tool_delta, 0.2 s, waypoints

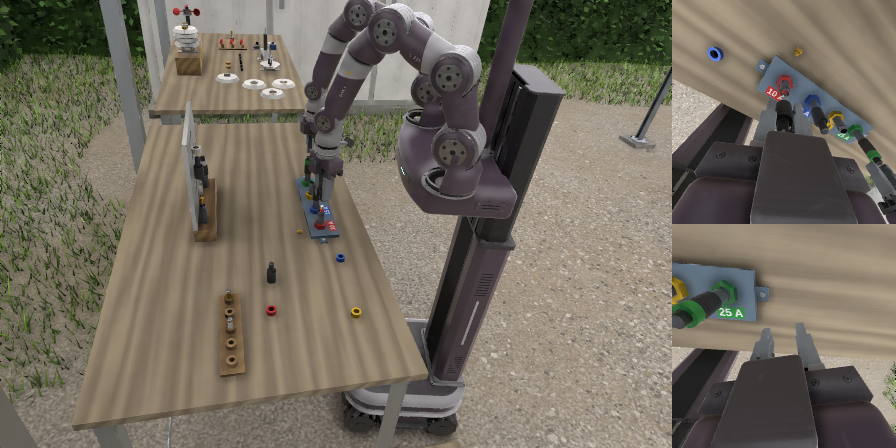R -24 732 1417, 0 100 -1, -46 1 89, 34. L 17 685 1081, -1 100 0, -59 0 81, 24. Base. Camera 815, 5 59 81, 100 -8 0

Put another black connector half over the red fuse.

R501499500500500500500 L501499500500500500476 B498495506
